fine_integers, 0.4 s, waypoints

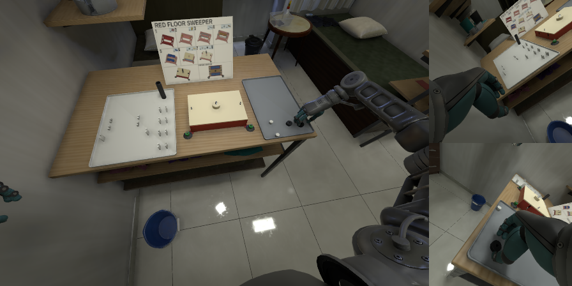R 424 -608 875, 0 0 -100, 28 96 0, 39, tips 15 20 124, 24 74 125, 6 74 125, -10 40 66. L 450 407 1080, 1 1 -100, -95 30 -1, 28, tips 15 -25 125, 24 -69 126, 7 -69 126, -10 -40 66. Base. Head -25 61. Camera 219 -27 1446, 43 -20 -88, -42 -91 0
42447,-60847,87509,-4359,-31071,47,3930,1513,1982,12400,2367,7426,12516,638,7398,12494,-1009,4009,6632,44955,40704,108004,-18520,25224,-10,2847,1492,-2510,12472,2361,-6856,12555,654,-6859,12563,-983,-3995,6575,0,0,0,-4340,10711

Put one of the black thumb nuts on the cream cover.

42415,-60899,85581,-4353,-31068,56,3941,1526,1957,12402,2362,7391,12529,635,7416,12499,-1009,4013,6655,44950,40701,108002,-18521,25225,-9,2864,1504,-2446,12486,2357,-6852,12556,652,-6877,12588,-981,-3995,6584,2,7,-1,-4315,10711
